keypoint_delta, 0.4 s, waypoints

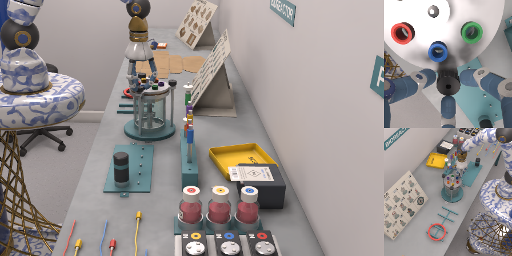R -159 470 1380, -1 100 -1, 53 0 -85, 31, tips 0 -24 146, 20 12 146, -20 12 146. Base. Camera 668, 1 41 91, 100 -3 0

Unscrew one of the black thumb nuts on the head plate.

R500499500548501507451500492t500500500i500500500m500500500 B500500500
